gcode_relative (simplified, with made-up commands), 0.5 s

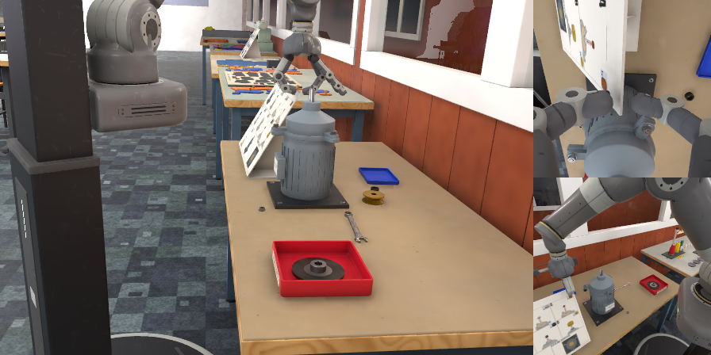R 648 165 263, 0 0 -100, 87 -49 0, 17, tips 0 -21 158, 30 125 157, 0 19 160, -30 124 157. Base. Camera -317 -1035 488, 55 77 -31, 82 -57 4

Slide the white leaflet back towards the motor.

G91 G1 X0.0 Y0.0 Z0.0 A0.0 B0.0 C0.0 S1.0
M100 (thumb) 0.0 4.5 -0.8
M100 (middle) 0.0 -8.5 -0.9
